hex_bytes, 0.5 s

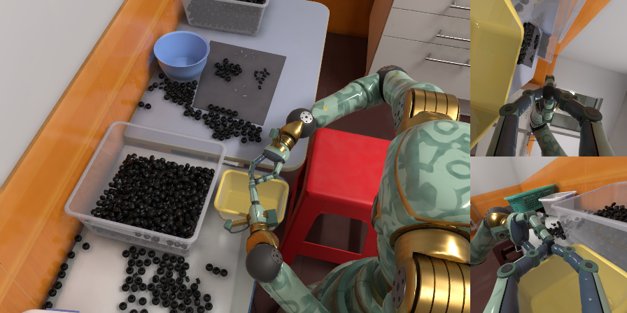R 66 757 531, -59 11 -80, -78 17 60, 3, tips 0 -6 96, 0 8 97. L 59 760 516, -9 4 100, -21 -98 2, 4, tips 0 8 96, 0 -7 97. Camera 1604, 2 79 61, 100 -3 0

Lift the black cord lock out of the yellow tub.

7FF7FE7DA800800800FFF8008427D080079E7A1800800800800800800FFF8007F47F68007F0803
